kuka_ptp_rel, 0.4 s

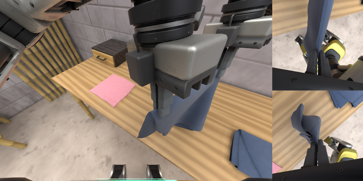R joints 132 50 -109 111 -55 107 -62, 333 -234 1146, -21 -14 -97, -83 -49 26, 4. L joints 104 8 -68 113 -59 93 -127, 213 -49 1150, -21 -16 -97, -83 -49 26, 4. Torso joints 434. Base. Head 0 48. Camera 119 0 1306, 67 0 -74, 0 -100 0

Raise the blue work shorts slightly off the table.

R: GRIP(0.0)
L: GRIP(5.3)
